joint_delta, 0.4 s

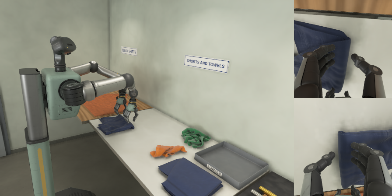R joints 98 -5 -117 62 -71 24 -22, 574 33 63, -8 -1 -100, -100 -1 8, 42, tips 0 -30 144, 23 29 147, 0 29 146, -23 29 146. L joints 101 31 -118 84 -71 15 -37, 575 224 63, -8 0 -100, 100 0 -8, 42, tips 0 31 145, 23 -29 147, 0 -29 147, -23 -29 147. Torso joints 706. Base. Camera -155 -1250 722, 54 79 -30, 83 -55 5

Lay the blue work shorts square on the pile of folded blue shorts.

R477467471426494547459501t500500500i500500501m500500500r500500500 L478475490452496525477501t500500500i500500500m500500500r500500500 B500500500
